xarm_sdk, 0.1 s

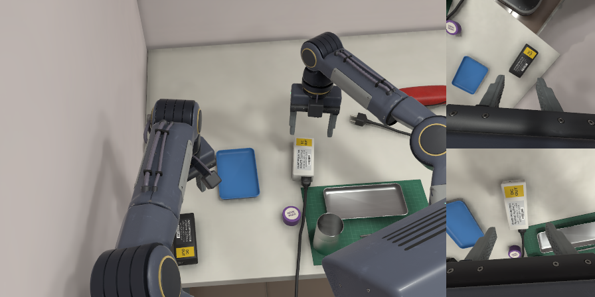R 609 -80 129, -16 5 -99, -26 -96 -1, 78. L 410 231 250, 0 0 -100, -42 91 0, 50. Camera -176 220 1165, 59 -6 -80, -16 -99 -4
right.set_servo_cartesian([609.1, -80.1, 129.2, -179.6, 9.4, -15.2])
right.set_gripper_position(602)
left.set_servo_cartesian([409.6, 231.0, 250.1, 179.8, 0.2, -155.0])
left.set_gripper_position(386)

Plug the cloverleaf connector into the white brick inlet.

finish()
